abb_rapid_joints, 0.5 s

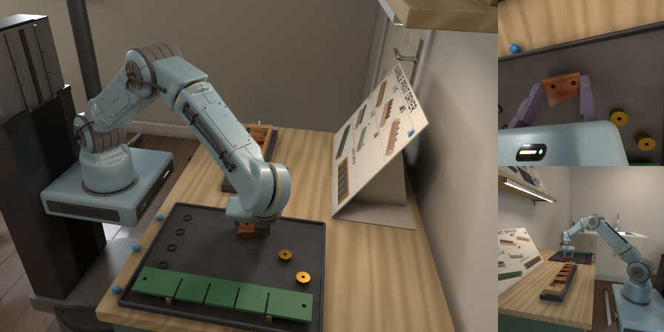R joints 33 47 0 74 -3 94 18, 578 -241 35, -1 51 -86, 100 3 0, 58. Torso joints 353. Base. Camera 655 -872 575, -16 84 -53, 98 20 2
MoveAbsJ [33.1,47.0,0.1,73.8,-3.2,94.3,17.8], vmax, fine, tool0;
g_MoveTo 57.9;
Set_torso [353.4];
Set_base [0.0,0.0,0.0];

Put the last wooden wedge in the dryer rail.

MoveAbsJ [32.1,42.2,0.2,72.7,-6.2,100.9,18.4], vmax, fine, tool0;
g_MoveTo 49.9;
Set_base [0.0,-0.2,0.0];
